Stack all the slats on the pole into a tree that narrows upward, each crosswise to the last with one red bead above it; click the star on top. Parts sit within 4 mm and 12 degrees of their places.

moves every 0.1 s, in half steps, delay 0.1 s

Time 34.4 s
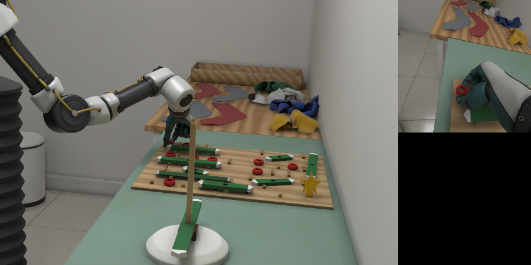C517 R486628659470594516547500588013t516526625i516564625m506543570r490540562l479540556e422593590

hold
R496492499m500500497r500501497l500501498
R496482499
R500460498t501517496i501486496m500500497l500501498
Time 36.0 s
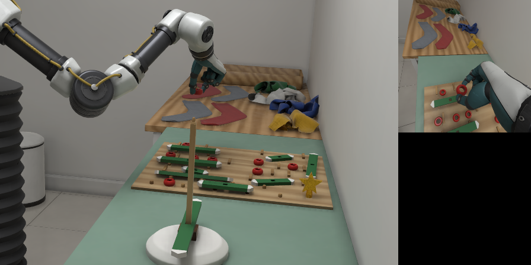C517 R506581637476594524570500571013t516526625i515565626m506544563r490542557l478541551e440575573

R546412448500520500500
R544416449500518500500
R541420454500518498500
R532434462500514498500
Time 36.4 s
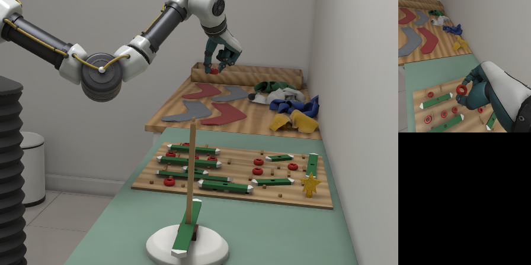C517 R516564626479594527579500561013t516526625i515565626m506544563r490542557l478541551e447565570

R521454475500510500500
R511474485500506500500
R503486493
hold
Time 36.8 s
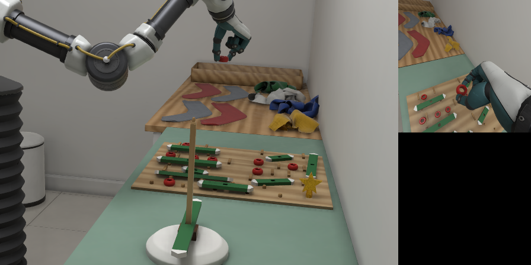C517 R521556621481594529583500556013t516526625i515565626m506544563r490542557l478541551e450558571

hold
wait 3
R495496503
hold
hold
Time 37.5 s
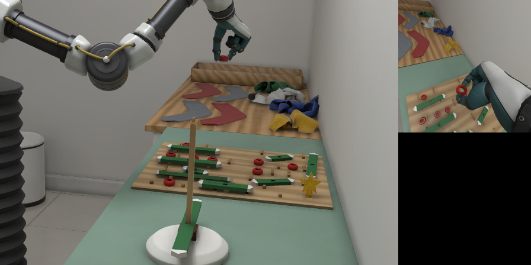C517 R521556622481594529583500556013t516526625i515565626m506544563r490542557l478541551e450558570

hold
B500499497
B501498489
B502495476
B503493463
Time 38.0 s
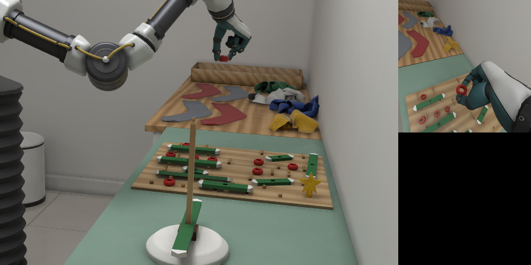C517 R521556619481594529583500555013t516526625i515565626m506544563r490542557l478541551e450558569

B504490451
B505488441
B506486432
B506485426
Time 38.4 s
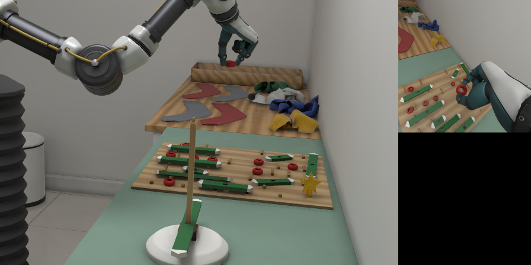C517 R525556593485594531590500544013t516526625i515565626m506544563r490542557l478541551e447558553

B506484421
B506484419
B506484419
B506484421
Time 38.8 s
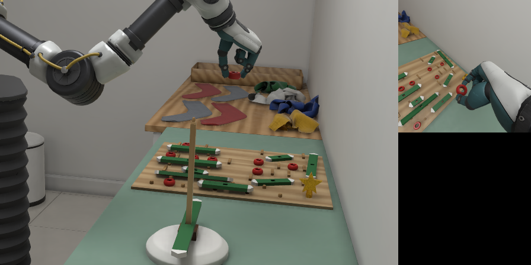C517 R523556549492594533597500523013t516526625i515565626m506544563r490542557l478541551e439558527

B506485426
Rt500508498i502490497 B506486433
B505488441
B504490451
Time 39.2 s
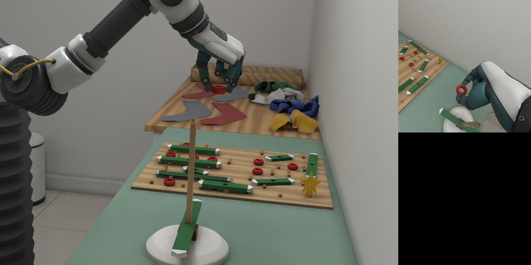C517 R512556508500594534600500501013t516526625i515565626m506544563r490542557l478541551e425558504

B503493462
B502495475
B501498488
hold
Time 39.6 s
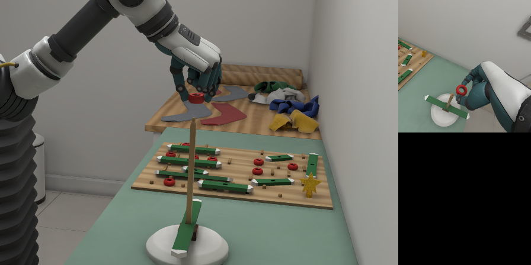C517 R503556487504594534599500490014t516525625i516564625m506544563r490542557l478541551e415558493

hold
hold
hold
hold
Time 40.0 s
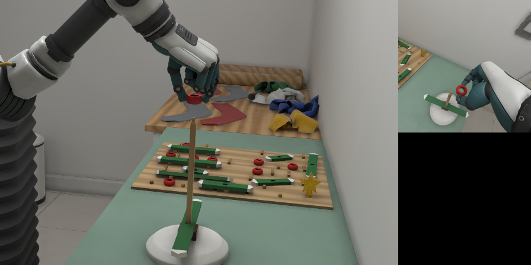C517 R502556486504594534599500489014t516525625i516564625m506544563r490542557l478541551e415558493

R497502513
R498510527
R499520533
R499526529
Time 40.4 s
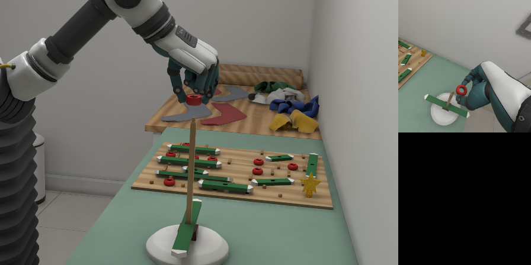C517 R502557488504594534599500489014t516525625i516564625m506544563r490542557l478541551e415560493

R498528517
R497526507
R499522502t501510498i500492498
R499520502
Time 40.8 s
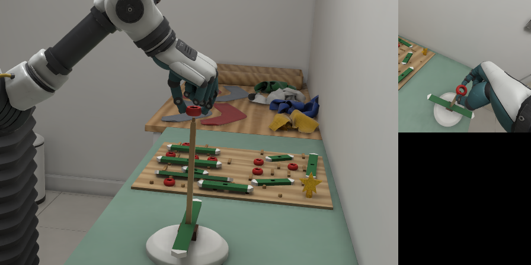C517 R502563492504594534599500489014t516525625i516564625m506544563r490542557l478541551e412564494

R499518502
R497514503
hold
hold
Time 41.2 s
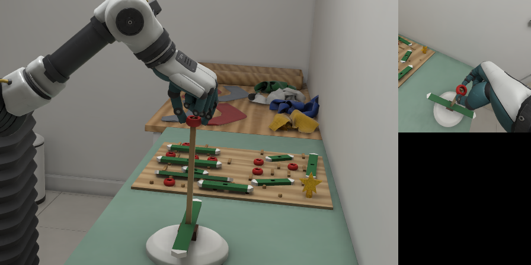C517 R502567492504594534599500489014t517526625i515565625m506544563r490542557l478541551e411566494

R498496500
hold
hold
hold
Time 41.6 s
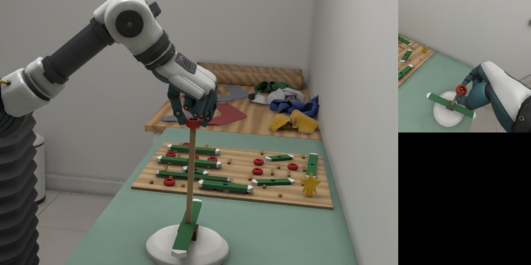C517 R502568492504594534599500489014t517526625i515565625m506544563r490542557l478541551e410566494

hold
hold
R498496500
hold
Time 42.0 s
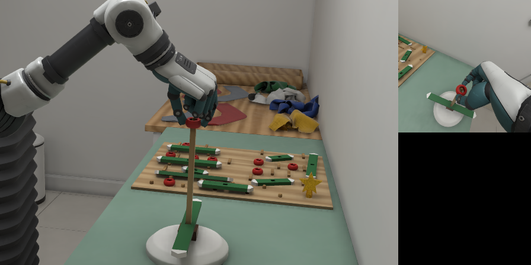C517 R502568492504594534599500489014t517526625i515565625m506544563r490542557l478541551e410566494

hold
R498508500
R498524500
R499548502t499510498i502490497
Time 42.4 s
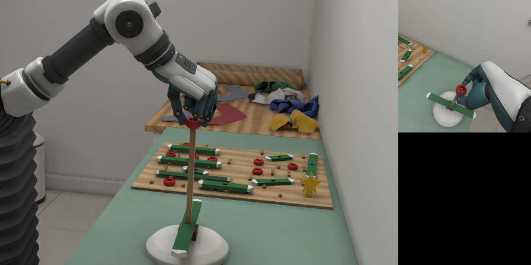C517 R502568492504594534599500489013t517526625i515565625m506544563r490542557l478541551e410566494

R499568502t498510498
R499582502
R498582500t499510498i501491498
R496582501
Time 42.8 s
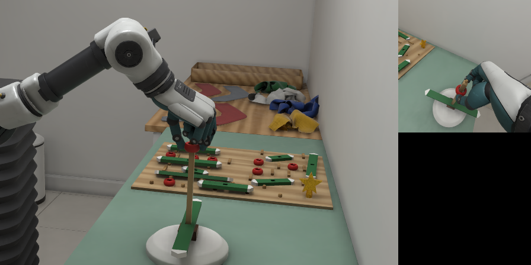C517 R502582492504594534599500489014t516525625i516564625m506544563r490542557l478541551e406571494

R496582501
R499584502
R499584502i501490497
R498578500i501491497
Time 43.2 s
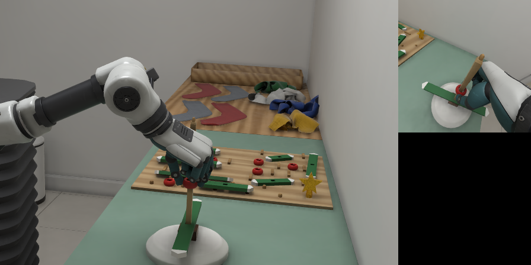C517 R502597492504594534599500489013t516526625i515564625m506544563r490542557l478541551e401577497

R498568500
R498548500i501491498
R499528502
R499510502
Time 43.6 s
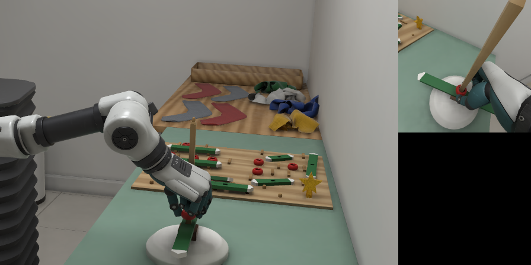C517 R502614492504594534599500489014t516526625i515564625m506544563r490542557l478541551e400582500

hold
R498496500
hold
hold
Rt500505499i501495499
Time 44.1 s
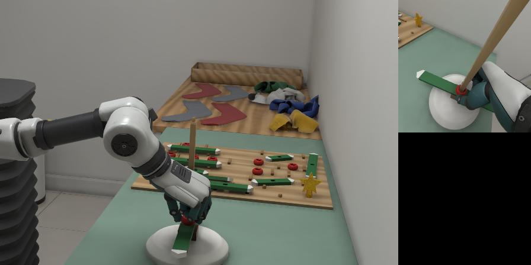C517 R502616492504594534599500489015t516525625i515565626m506544563r490542557l478541551e400582500

Rt500499500i500499500
Rt500498500i500502500
Rt500496500i500504500
Rt500494500i500509500m500500502r500499502l500499501
Rt499496500i500507500m500499505r500499504l500499504
Rt499499500m500500506l500499503
Rm500500506r500497504l501499505
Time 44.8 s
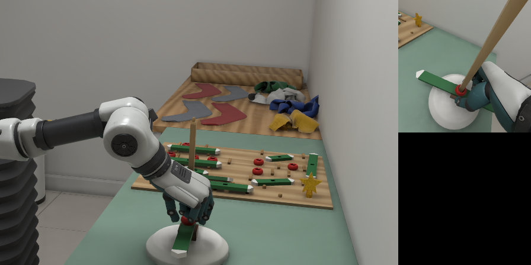C517 R502616492504594534599500489024t516519625i515572626m506544565r490541558l478540553e400582500

Rm500500506r500498504l501499504
Rm500500502l501499504
Rm500500502r500500502l500500502
Rm500500502r500500502
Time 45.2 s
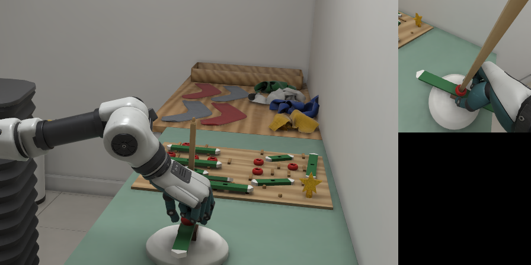C517 R502616492504594534599500489023t515520625i515574626m506544572r490539564l479539559e400582500

R498488499m500500502r500501501l500500501
R497476495r500501501
R495460479r500501501
R494450458
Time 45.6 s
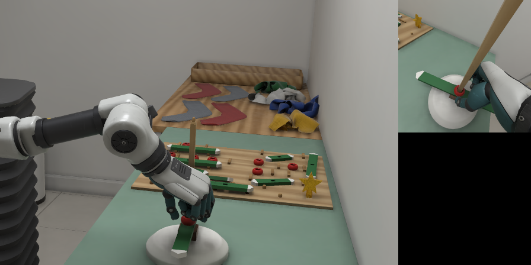C517 R502613491504594534599500489023t515520625i515574626m506544574r490540565l479539560e400581500

R497438443500502500500
R507430443500504500500
R520418452500508500500
R531404466500512502500
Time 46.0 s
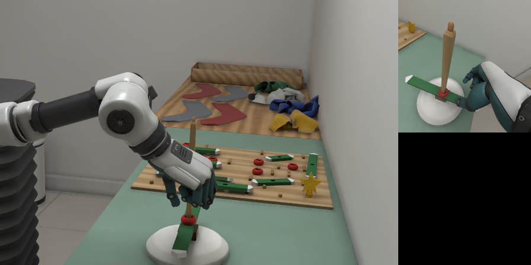C517 R503601479505594534599500487023t515520625i515574626m506544574r490540566l479539560e402574494

R535394482500514502500
R534388496500514500500
R527388508500514500500
R520386522500516500500
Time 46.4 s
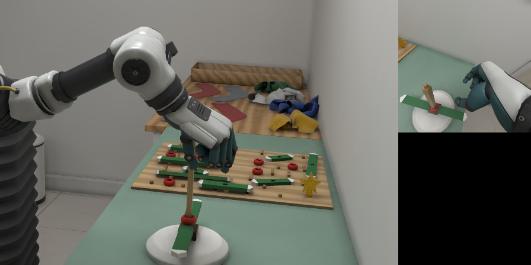C517 R510583476507594534598501479023t515520625i515574626m506544574r490540566l479539560e414565496

R514392536500514500500
R510398545500514500500
R506418542500510500500
R501440533500508500500
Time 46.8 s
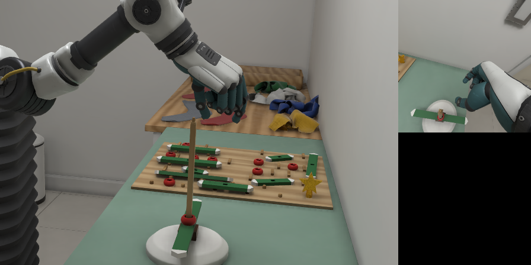C517 R514560483511594534595501468023t515520625i515574626m506544574r490540566l479539560e423558501

R498468519
R498486509
hold
R497496503
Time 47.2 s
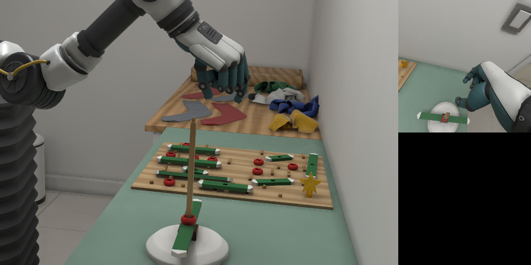C517 R514554486511594533594501466023t515520625i515574626m506544574r490540566l479539560e426556504

hold
hold
B504505504
B511513511
B520522520
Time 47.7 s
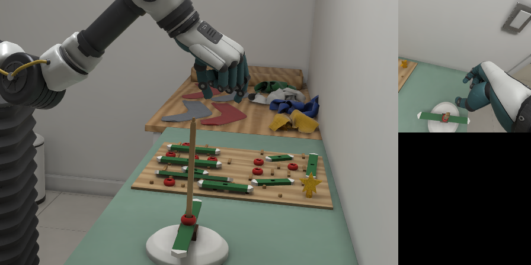C517 R514554486511594534594501466023t515520625i515574626m506544574r490540566l479539560e427556505

B527531528
B534539535
B539546541
B542549544
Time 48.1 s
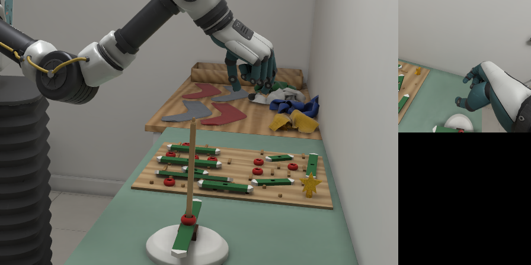C517 R532554511509594534596501473023t515520625i515574626m506544574r490540566l479539560e443556523

B543552546
B543552547
B543551546
B541548543
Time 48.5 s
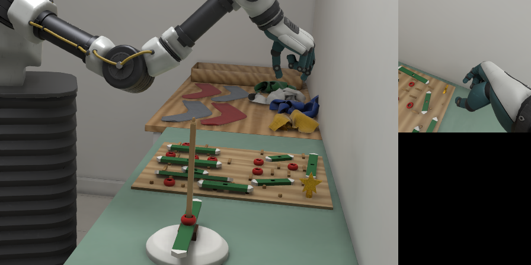C517 R558554557504594535599501486023t515520625i515574626m506544574r490540566l479539560e467556557

B536543538
B530536532
B524528525
B517519518
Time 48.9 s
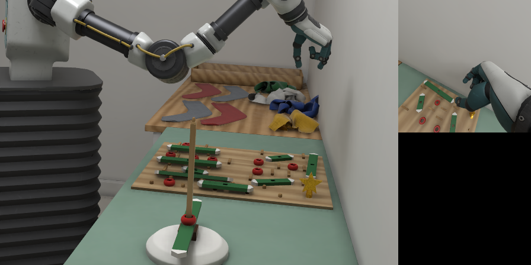C517 R574555596500594535600501496023t515520625i515574626m506544574r490540566l479539560e485556588

B508509509
hold
hold
hold
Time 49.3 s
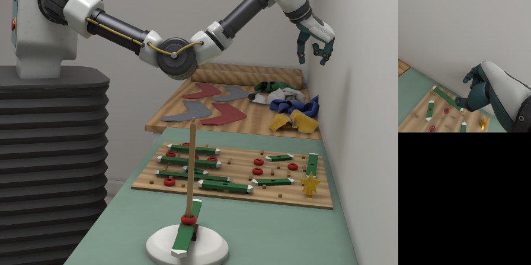C517 R579554612499594535600501501023t515520625i515574626m506544574r490540566l479539560e489556598

hold
hold
hold
hold
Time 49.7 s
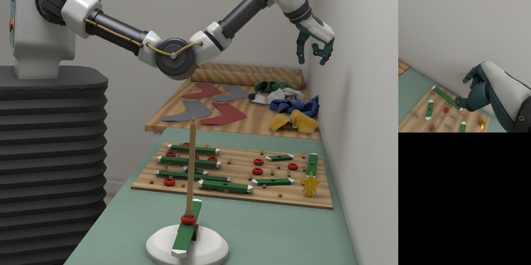C517 R578554612499594535600501501023t515520625i515574626m506544574r490540566l479539560e489556599

hold
hold
hold
R494508510500502500500
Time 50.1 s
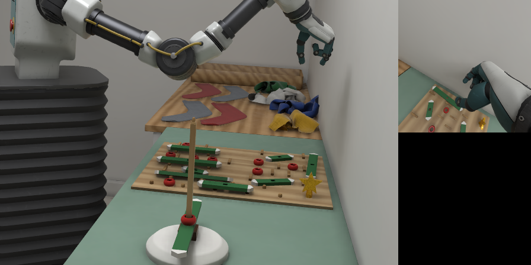C517 R578554612499594535600501501023t515520625i515574626m506544574r490540566l479539560e489556598

R492526518500504500500
R490554529500506500500
R490576537500508500500
R491596543500512500500
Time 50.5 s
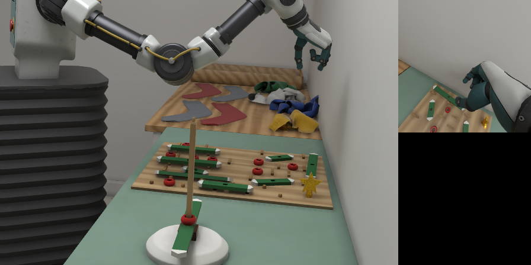C517 R578560614500594535600501498023t515520625i515574626m506544574r490540566l479539560e487561599

R496602538500514500500
R505606530500514500500
R513606520500512500500
R521606512500512500500
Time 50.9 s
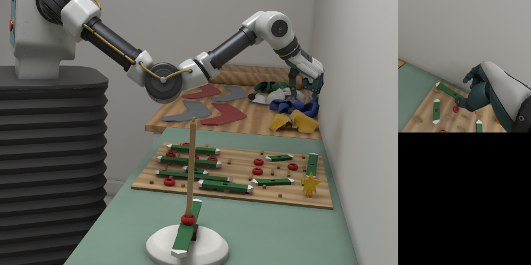C517 R577578621502594535600501491023t515520625i515574626m506544574r490540566l479539560e481574603

R529606501500512500500
R534600494500512500500
R536588488500512498500
R528562487500510498500
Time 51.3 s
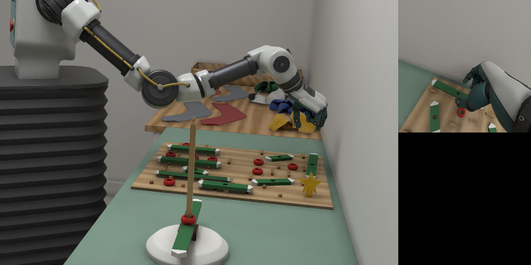C517 R584604623505594535598502481023t515520625i515574626m506544574r490540566l479539560e479578608

R519538492
R507512496
R500502498500502498500
hold
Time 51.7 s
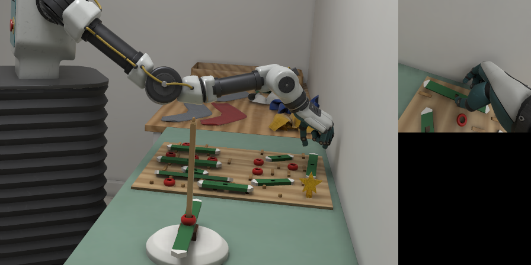C517 R588614621506593535597502477023t515520625i515574626m506544574r490540566l479539560e481576611

hold
hold
R497504505t500505499i500496499
R498514509498500499500t500509498i500492499m500500498r500500498l500500498
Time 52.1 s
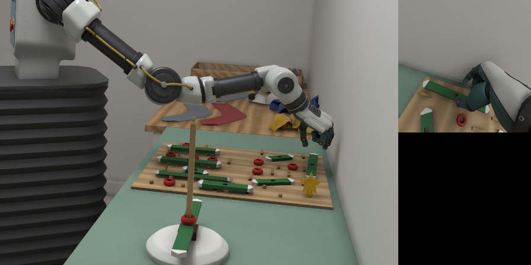C517 R588614620507593535597501476023t515520625i515574626m506544574r490540566l479539560e480576611

R497532513t500504499i500498500m500500501r499500500l501500500
R495542513495502497500t500498500m500500501r500500501
R496542509r500500501l500500501
R497534505
